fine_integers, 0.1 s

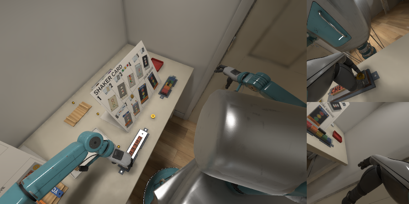R 398 -522 931, 29 -25 -92, 95 -7 32, 96, tips 15 -12 123, 21 106 124, 4 106 125. L 313 173 844, 0 0 -100, 73 68 0, 12, tips 16 -28 124, 15 -66 126, 7 -44 70. Base. Camera 167 146 1528, 43 -33 -84, -55 -83 4
39834,-52202,93064,20483,18335,698,9600,1512,-1205,12307,2120,10568,12423,408,10637,12531,31254,17257,84393,-12543,-28792,-41,1233,1633,-2763,12405,1529,-6637,12554,664,-4356,7039,0,0,0

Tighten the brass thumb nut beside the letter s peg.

39826,-52191,93084,20482,18335,697,9600,1500,-1198,12309,2123,10560,12426,403,10630,12534,31261,17264,84393,-12544,-28793,-44,0,1497,-3889,12206,1641,-5426,12347,659,-4356,6962,-4,-5,-1
